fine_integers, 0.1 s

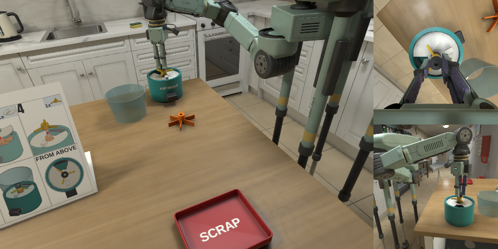R 651 -116 151, 0 0 -100, 20 98 0, 27. Base. Camera 536 840 481, 3 -83 -56, -100 1 -7
65068,-11599,15145,-3197,-31242,-3,2698,0,0,0

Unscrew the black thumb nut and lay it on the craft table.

65086,-11638,15123,3189,-31244,-8,1754,1,5,-1
